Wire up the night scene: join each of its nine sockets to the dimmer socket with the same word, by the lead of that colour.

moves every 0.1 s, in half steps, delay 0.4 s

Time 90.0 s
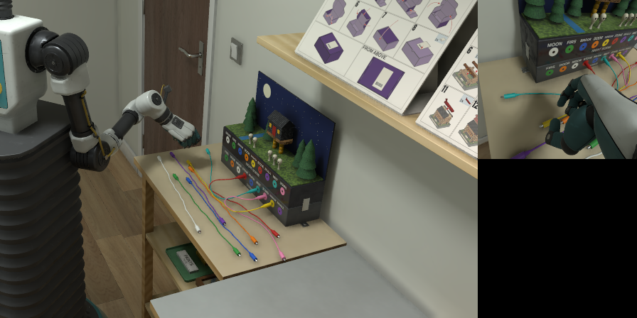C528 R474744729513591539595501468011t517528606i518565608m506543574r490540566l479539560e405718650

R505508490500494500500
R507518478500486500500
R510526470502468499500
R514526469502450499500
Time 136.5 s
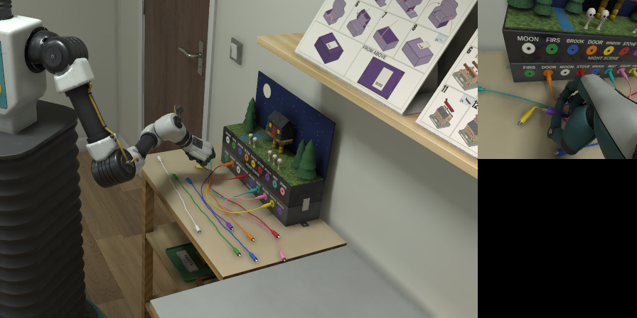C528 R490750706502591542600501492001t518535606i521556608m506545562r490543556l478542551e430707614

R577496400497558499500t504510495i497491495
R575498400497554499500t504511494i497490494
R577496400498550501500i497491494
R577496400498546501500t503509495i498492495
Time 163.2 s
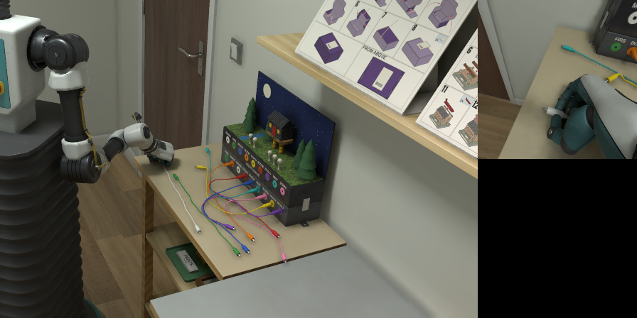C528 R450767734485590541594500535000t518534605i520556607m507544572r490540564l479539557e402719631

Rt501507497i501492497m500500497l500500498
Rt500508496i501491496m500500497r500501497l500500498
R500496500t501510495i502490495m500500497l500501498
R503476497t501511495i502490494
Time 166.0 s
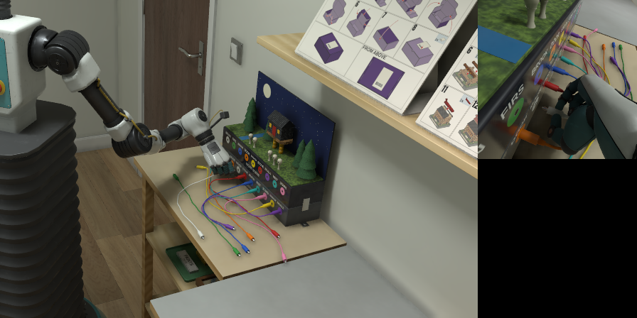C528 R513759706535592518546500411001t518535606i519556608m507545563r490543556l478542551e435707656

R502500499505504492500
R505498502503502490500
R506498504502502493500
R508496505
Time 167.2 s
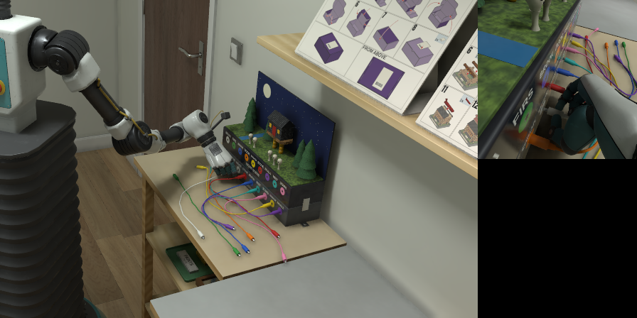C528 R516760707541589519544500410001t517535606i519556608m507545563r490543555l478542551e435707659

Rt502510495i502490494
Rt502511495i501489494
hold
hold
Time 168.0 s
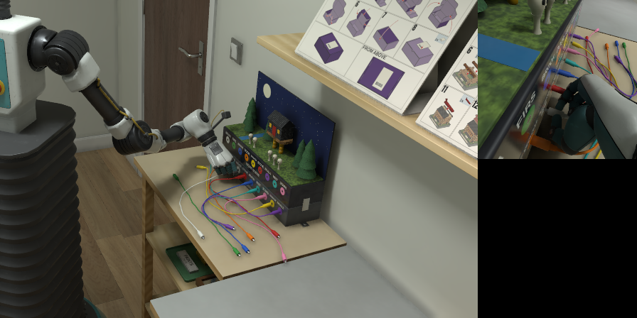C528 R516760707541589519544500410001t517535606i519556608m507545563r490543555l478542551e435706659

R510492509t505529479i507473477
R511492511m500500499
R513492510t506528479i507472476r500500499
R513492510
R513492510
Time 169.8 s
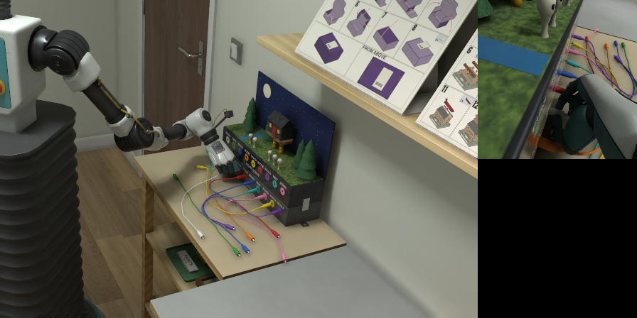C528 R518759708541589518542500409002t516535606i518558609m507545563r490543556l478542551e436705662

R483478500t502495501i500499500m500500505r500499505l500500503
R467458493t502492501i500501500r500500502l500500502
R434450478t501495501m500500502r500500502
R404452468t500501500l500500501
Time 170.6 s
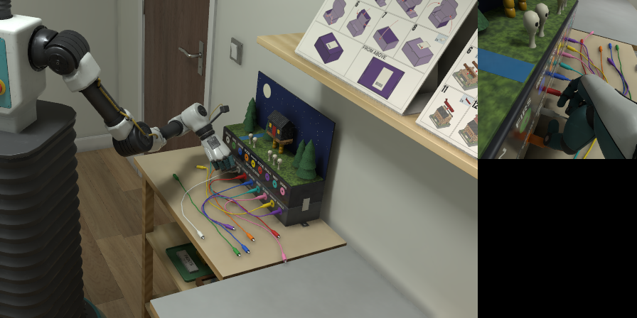C528 R512753707541589518542500409015t519525607i518565608m507544573r490540565l478540558e435707656

R451498485500428500500l501499501
R456500487500428500500
R457500489500426500500
R458500491500426500500
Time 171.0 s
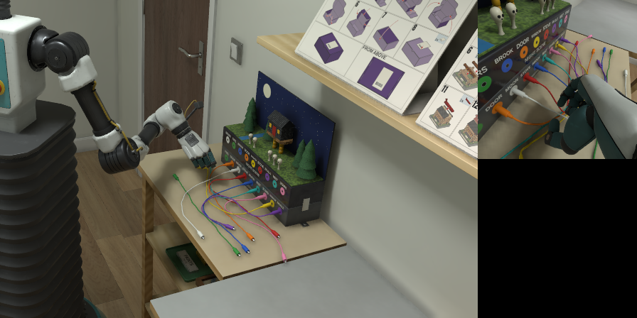C528 R493749702536590526561499421012t518527607i518565608m507544574r490540566l478540559e428712636

R457502493501428502500
R457506495501428502500
R455512496501428502500
R456518498500428500500
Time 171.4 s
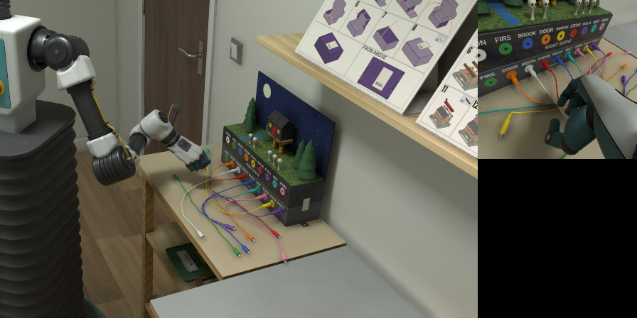C528 R484750699519590540591499459012t518528607i518565608m507544574r490540566l479539560e429705613

R460522502500436500500
R468526506500446500500
R478526509500464500500
R487526509498478501500
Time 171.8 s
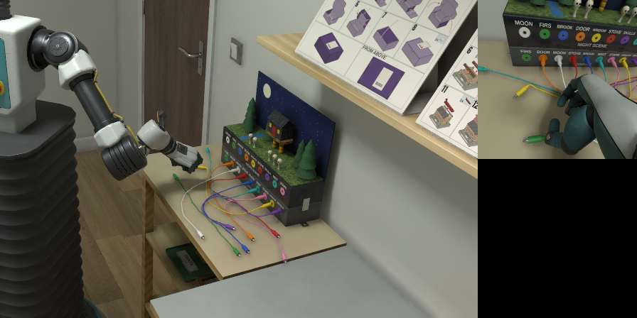C528 R474751698497590544600499507012t518528607i518565608m507544574r490540566l479539560e440688598

R493516509
R497506508
R499500503500500500500
R499498503
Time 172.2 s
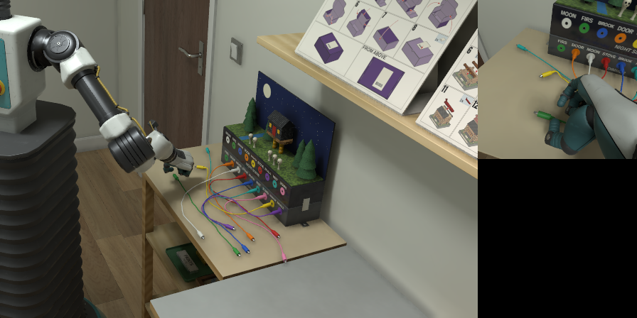C528 R467756698482590540590499543012t518528607i518565608m507544574r490540566l479539560e443682595

hold
R500502506
R502512516
R505524524
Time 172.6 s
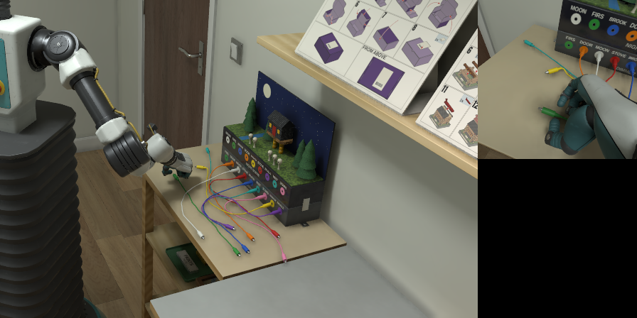C528 R466759699479590539588500547012t518528607i518565608m507544574r490540566l479539560e441686596

R502532523
R501532515
R498526507
R499516503
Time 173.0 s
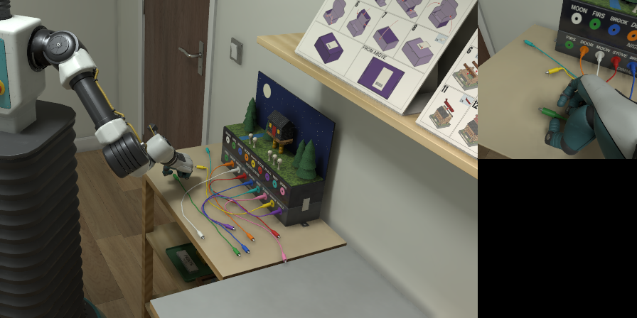C528 R467760700479590539588500547012t518528607i518565608m507544574r490540566l479539560e439688596

R498506501
Rt500501500
Rt499504500i500496500
Rt499505500i500495500
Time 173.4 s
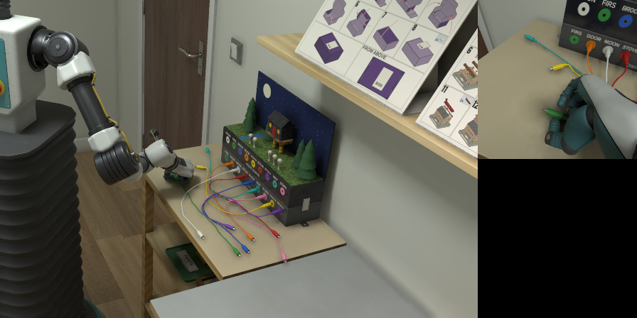C528 R467766703479590539588500547012t518528607i518565608m507544574r490540566l479539560e433696600

R499500503i500495500
Rt500503500i501495500
Ri501495500
Rt500502500i501495500
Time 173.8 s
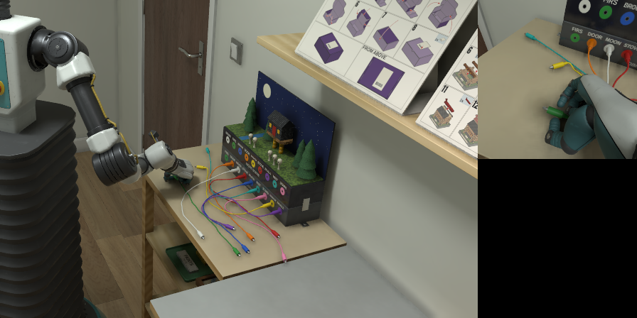C528 R467767703479590539588500547009t518530606i518563608m507544574r490540566l479539560e432697601

Rt500499500i500499500
Rt500503498i500496497m500500499r500500499l500501499
Rt500508496i501492495m500500497r500500497l501500497
Rt501511494i502491494l501500497
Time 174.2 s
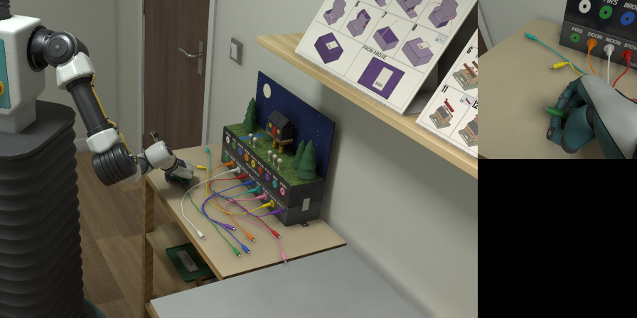C528 R467767703479590539588500547002t518533606i519557608m507544574r490540566l479539560e432697601

Rt500507497i501494497m500500497r500500497l501500497
Rt500504499i501495499m500500497r500500497l501500497
Rm500500497r500500497
Rt500505498i501494498m500500497r500500497l500500498
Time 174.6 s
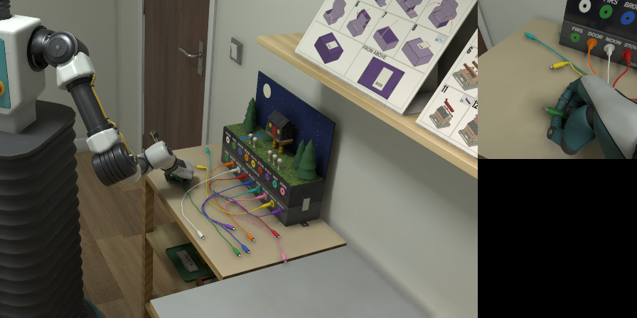C528 R467767703479590539588500547000t518534605i519556607m507544572r490540564l479539558e432697601

Rt501507497i501493496m500500497r500500497l500500498
Rt501508496i501492495m500500497
R499498503t501509496i502491495m500500497r500501498l500501498
R502480506500504500500t501510495i502490495m500500497
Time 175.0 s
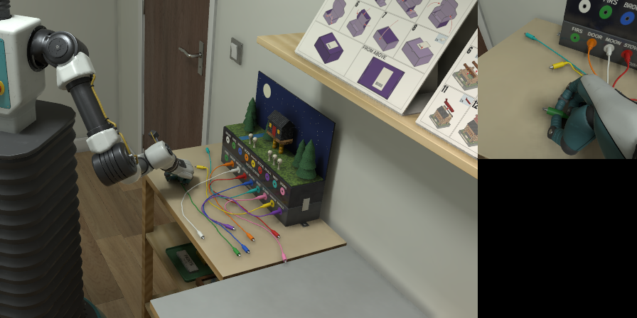C528 R467767703480590539588500547000t518535606i519556608m507544568r490540561l480539554e432697601

R507458508500510500500t501509495i502491495m500501498
R517440515500530500500t501506497i501494497m500501498r499501499l500501499
R523434521498552501500t500504498i500496497
R530440529498568501500i500495497r500501499
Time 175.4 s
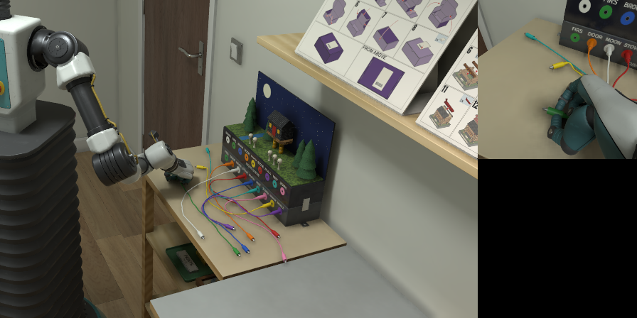C528 R467767703480590539588500547000t518535606i519556608m507544564r490540558l479540552e432697601

R534454532496570501500t501506497i501493496r500502499l500501500
R537468535496572500500t501507497
R540478536496572500500t501508496i501491495
R540486538498572501500t501509495i501490494
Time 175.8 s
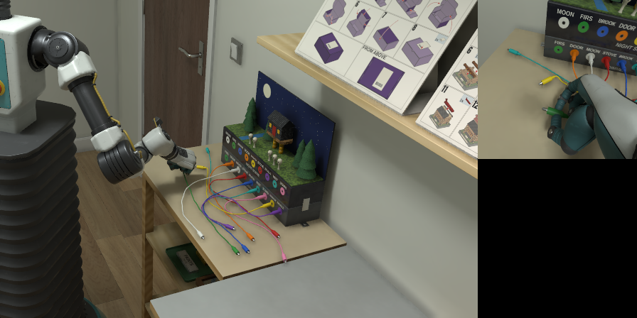C528 R472756706489590542597501524001t518535606i519556608m507545562r490541557l478541551e435695601

R540492538498572501500t501511495
R540498538496572501500i502490494
R541502540496572500500
R544506541496570500500
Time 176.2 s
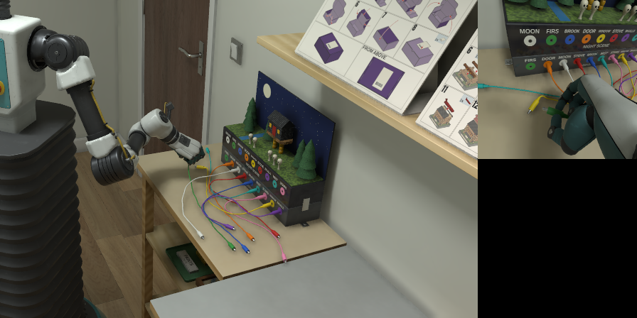C528 R480750712509591541597501476001t518535606i519556608m507545562r490543556l478542551e427708618

R546512540496568501500
R547522538498556501500
R545530532498540501500
R535534523498522501500
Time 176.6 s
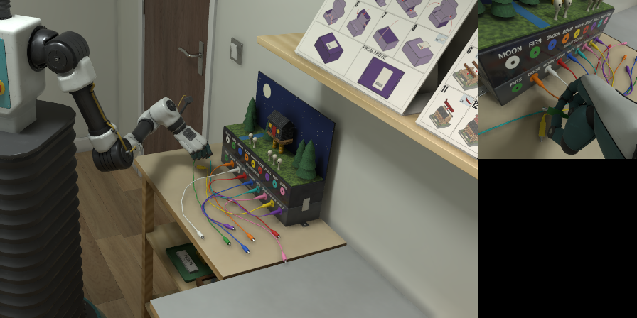C528 R490751718526591531575501434000t518535606i519556608m507545562r490543556l478542551e423714645

R523528515
R510518505499502498500
Rt502509495
Rt501506497i501494497
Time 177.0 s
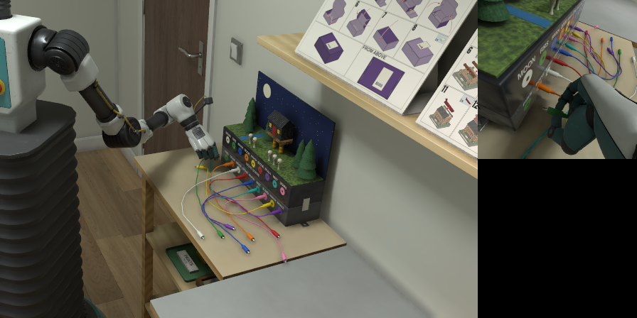C528 R499756725534592519548500412000t518535606i519556608m507545562r490543556l478542551e425708670

Rt501504498i501496498
hold
R500496500500502500500
R504496500501506502500i501495497
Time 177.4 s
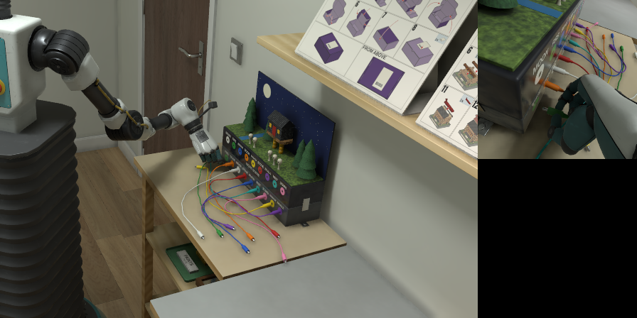C528 R502760727535592517546499411000t518535606i519556608m507545562r490543556l478542551e426705677

R510496503501508502500
R511496502
R510496505
R511496506
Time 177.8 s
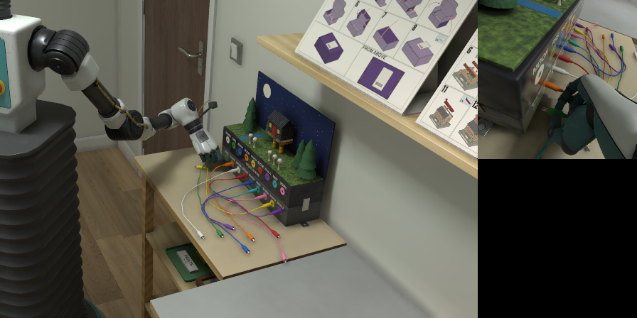C528 R502760727535592517545500411001t518535606i519556608m507545562r490543556l478542551e426705677

R508496505
R505496502
Rt501505498i500494497m500500501
Rt502506497i501493496
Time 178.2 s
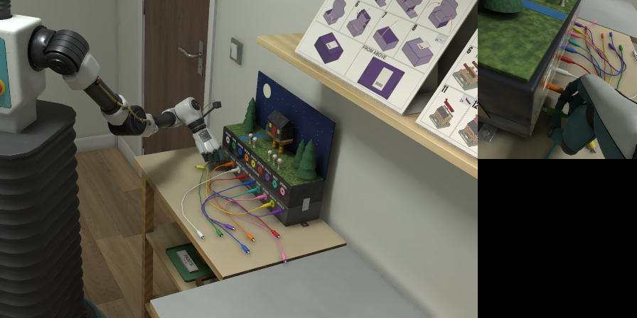C528 R505760728535592516542500409001t518535606i519556608m507545562r490543556l478542551e428702680

Rt502507497i502492496
Rt502510495i502490494
R503496503500502500500t503518490i503482489m500500501r500500501l501499501
R506496504500504500500t505527481i506475480
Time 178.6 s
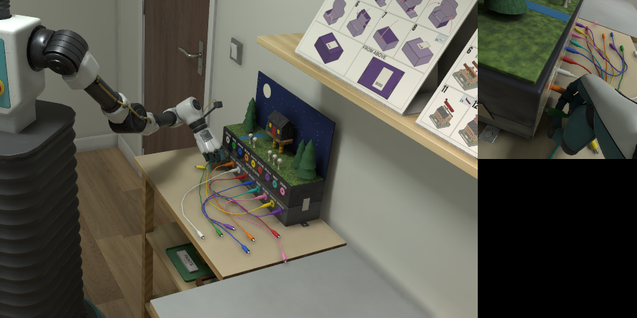C528 R505760728535592516542500409001t517535606i519556607m507545563r490543556l478542551e428701682

R509494507t506528480i507475479
R510492509t506529479i507474478m500500499r500500499l500501499
R510492509
R513490510i507473477
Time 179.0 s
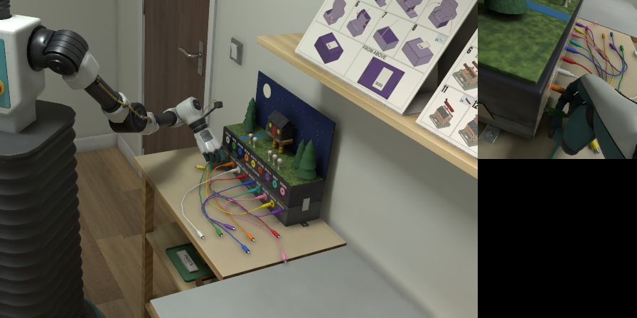C528 R506760728535592516542500409000t517535605i519555608m507545563r490543557l478541552e428701682

R514490509
R516490509
hold
hold
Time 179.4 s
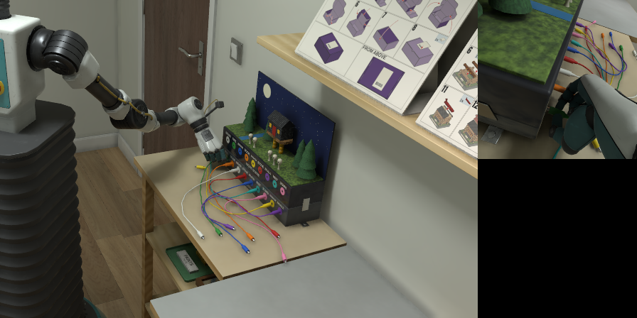C528 R506760729535593515541500409000t516537606i519556608m507545563r490543556l478542551e429699685

hold
R503492503
R501492502501500497500
R499492503503500492500
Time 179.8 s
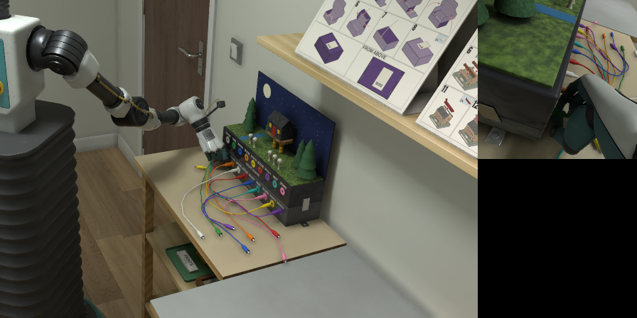C528 R507760729535593515541500409000t515537605i519556608m507545563r490543556l478542551e430697686

R498492501506500489500
hold
hold
R501492502501500497500
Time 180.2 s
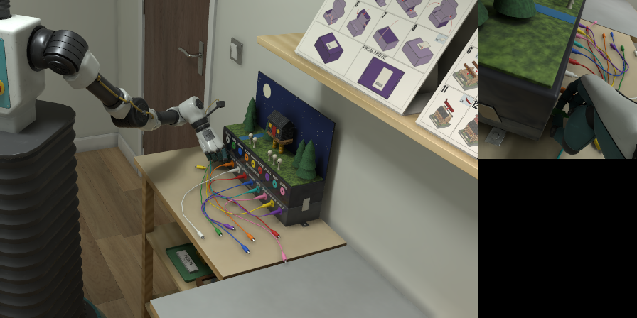C528 R507760729535592516541500409000t516537606i519556608m507545563r490543556l478542551e429698686

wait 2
R498494501
R496496500500500500500t504522485i505478484
Rt502508496i502491496
Rt500499500i500501500
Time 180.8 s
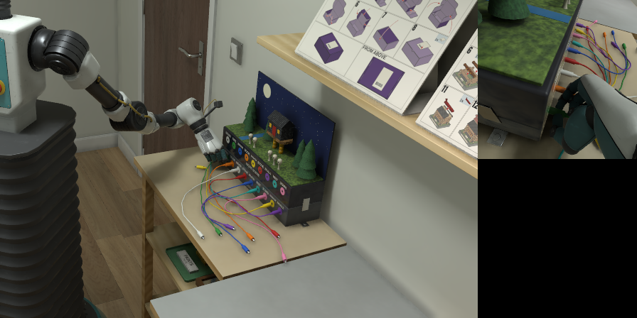C528 R507760729540590518540500409000t516537606i519556608m507545563r490543556l478542551e428700684

R496498501t500497500i499503500
Rt500495501i499504499
Rt500493500i499506499m500499505r500500503l500498504
Rt501496500i499505499m500499506r500499504l500499503
Rt501499500m500500506r500498507l501498505
R496492495i500500501m499500506r500499504l500500503
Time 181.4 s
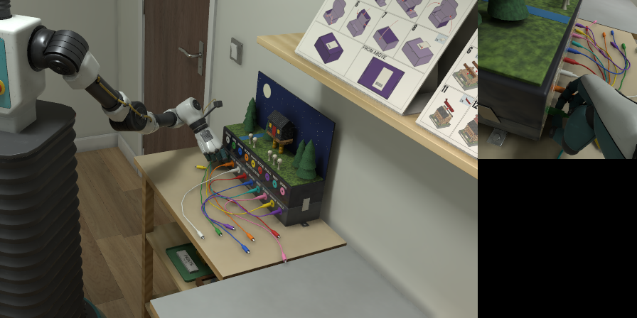C528 R507760729540590518540500408002t516535606i518559609m507545563r490543556l478542551e428700684

R491476488i500499500m499500505r500501503l500500503
R491458478t501498500i500501500r500500502l500500502
R503446445t500498500m500500502r500499503
R516448414500498500500l500500501
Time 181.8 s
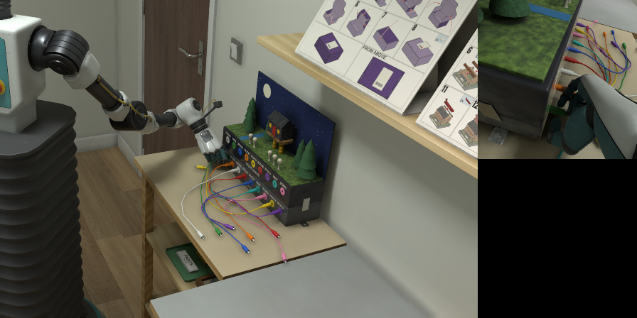C528 R507760730539590518540500409009t517530606i518564607m507544569r490541561l478540555e428700684

R535462392500496500500l500500501
R547480390500496500500
R553494387499496498500l501499501
R554498389499496498500
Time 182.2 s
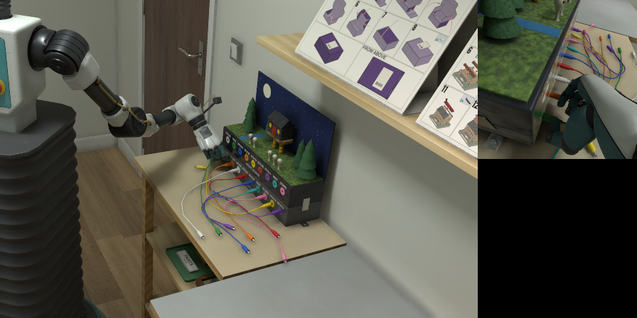C528 R506754725540590518540500409011t517529606i518565608m506544573r490541565l478540558e429704676

R554498391499494498500
R553498394
R547502405500496500500
R539506423
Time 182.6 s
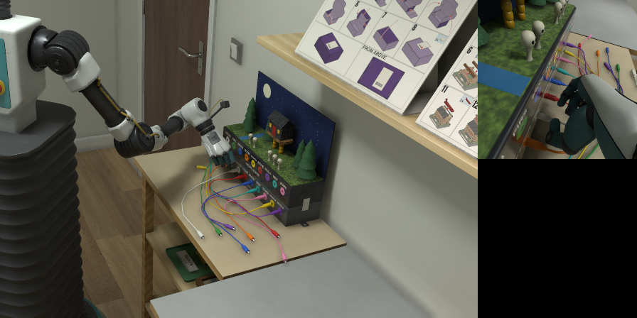C528 R515750704539590519543500410011t517528606i518566608m506544574r490540566l478540559e438706652

R527510447
R517510466
R507504484
hold
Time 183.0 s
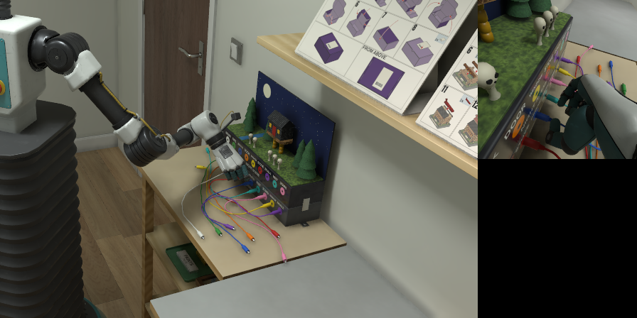C528 R525750683539590520546500411011t517528606i518566608m506544574r490540566l479539559e449697630

R497498499
hold
hold
hold
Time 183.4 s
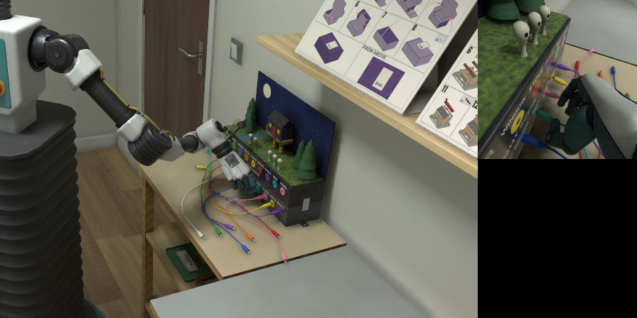C528 R529753674539590520546500411011t517528606i518566608m506544574r490540566l479539559e452692624

R507508506502504495500
R513518512503508492500
R514528514503508492500
R511530513502506495500
R507526506
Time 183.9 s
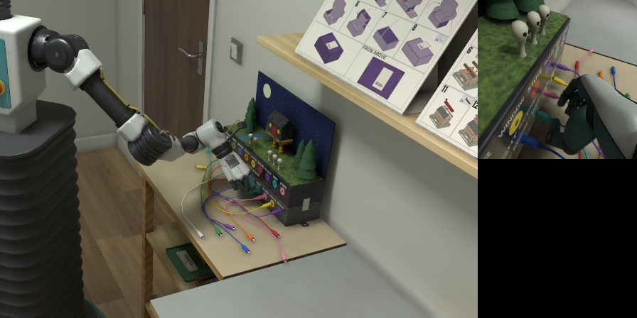C528 R529753674539590520546500411011t517528606i518566608m506544574r490540566l479539559e452692624

R501518504
Rt500503501i500495500
R497510503500500500500t499503501
Rt499500501i501495500
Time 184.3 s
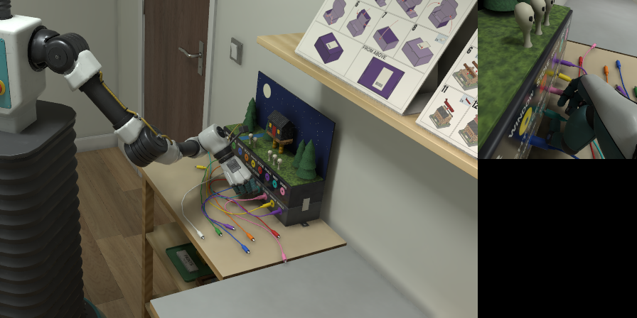C528 R532758676544588520542500409011t517528606i518566608m506544574r490540566l479539559e448698631

Rt499495501i501495500
Ri500495500
Ri500495500
Ri500495500
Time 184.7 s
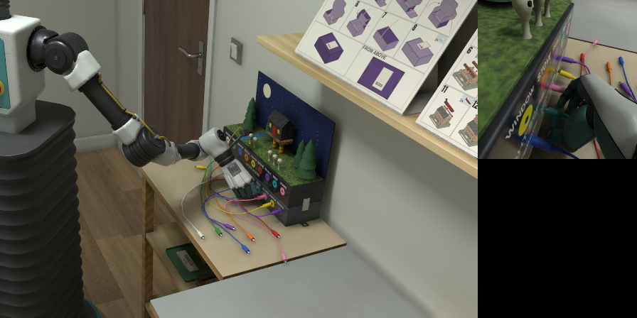C528 R533760676544587521541501409004t518534606i518562608m506544574r490540566l479539559e447699633

Rt500508497i502490494m500500499r500500499l500500499
Rt502519489i505482485m500500497r500500497l500500498
Rt503528481i506476478m500500497l501500497
Rt503526481m500500497r500500497
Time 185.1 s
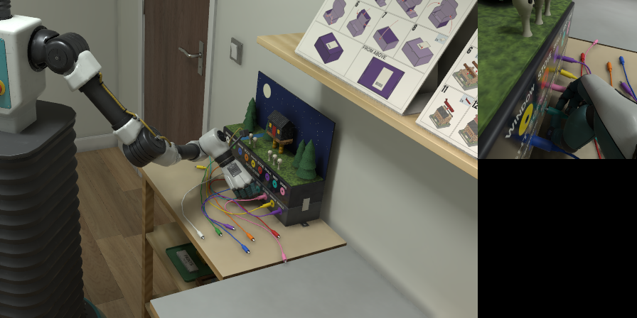C528 R533761676544587521541500409002t518534605i518557608m506544574r490540566l479539559e447699633

Rt503528479i507473476m500500497r500500497l501501498
Rt503524482i506475480m500500497r500500497l500500498
Rt502520486i505478484m500500497r500500497l500500498
Rt501516489i504481487m500500497r500500497l500500498
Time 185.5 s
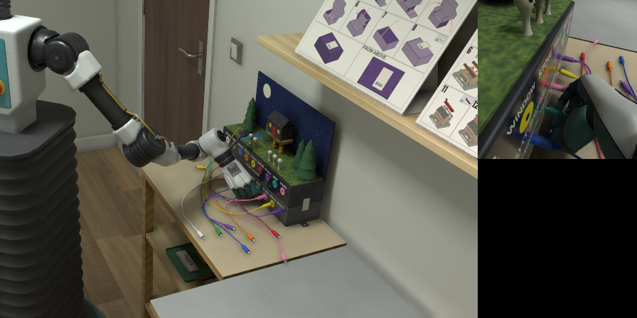C528 R533761676544587521542500409000t519535606i519556608m506544571r490540564l479539557e447699633

Rt500513492i503485490m500500497l500501498
Rt501513492m500500497r500501497l500501498
hold
R500492500500496500500m500501498l500501498
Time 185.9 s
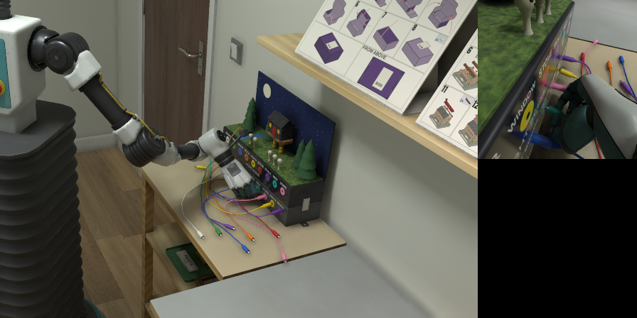C528 R533761677544587521541500409000t519536606i519556609m506544568r491540560l479539555e447699633

R502486499500492500500r499501499l500501499
R504486500499492498500
R505488502t501516489i503483488r499502500l500501500
R507490508t503519487i504480486r500502500
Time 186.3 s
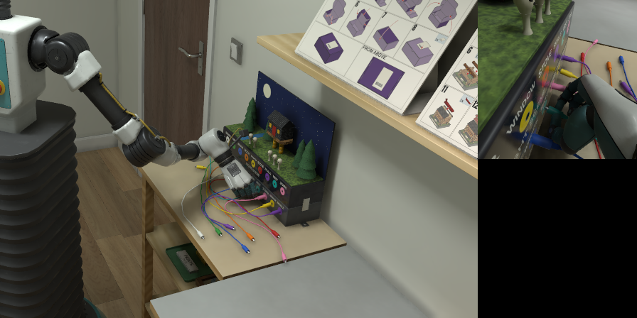C528 R533761676544587520541500409000t519536606i519556608m506544564r491541557l479540552e447699633

R509490512t504522485i505478483
R511490513t505524482i506476480
R514490514t505527480i507474477
R514490514t505528478i507473475
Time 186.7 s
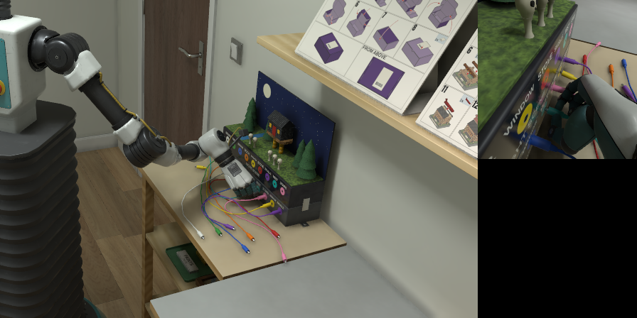C528 R533760676543587522545500411000t517535606i519556609m506545563r490542556l478542551e448698631

R515490511
R510494509
hold
hold
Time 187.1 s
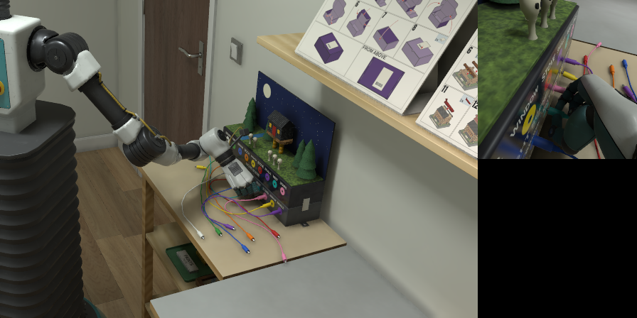C528 R534760677543587522545500411000t517536606i518556609m506545563r490543556l478542551e448698632

R510490509
hold
R511488511
R511490511
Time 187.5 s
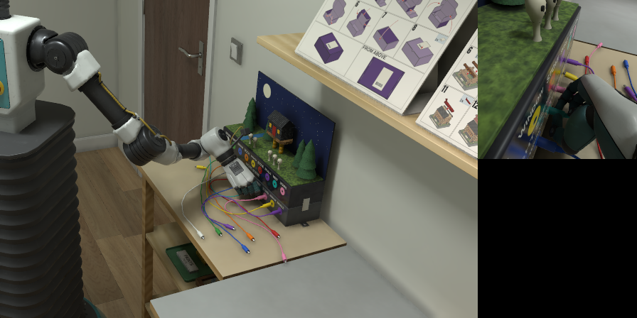C528 R535760677544587522545500411000t517537606i518557609m506545563r490543556l478542551e448698634

R502492506t505526479
R496496500500500500500t504521485i505477482
Rt501508496i502491495
R494496500t500499500i500501500
Rt499497500i499503500
R496498501t500495501i499505500
Rt500493501i499507499m500499505r500498503l501498502
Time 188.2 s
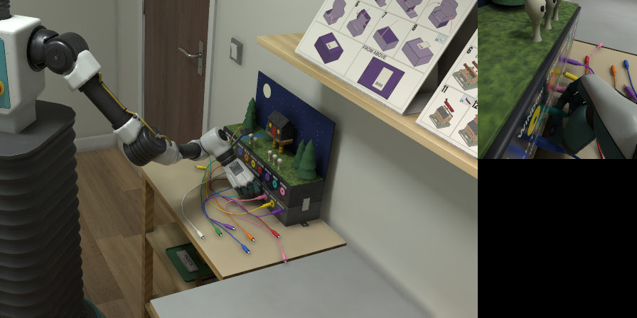C528 R535760677544587522545500411000t516537606i518557609m506545563r490543556l478542551e448698633

Rt501496500m500498507r500499503l500499503
Ri500502499m500498507r500498506l501498505
R497494503t501497501m500500506r500500504l500499503
R492476497i500499500m500501504r500500504
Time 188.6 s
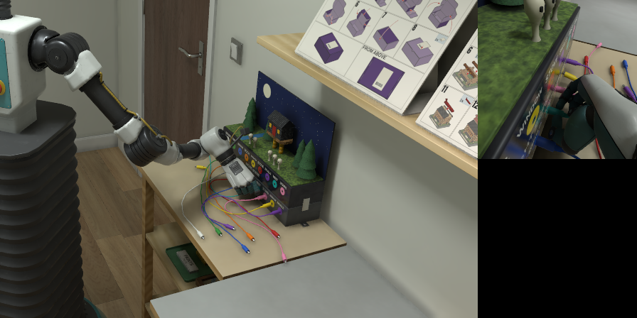C528 R534759677543588522545500411004t516534606i518560609m506545563r490543556l478542551e448698632

R489456483t501494501i500502500m500501503r500500502l500500502
R499448449498500501500r500500502
R514452420497498503500t500499500i500501500r500500502
R526470411496498506500l500500502
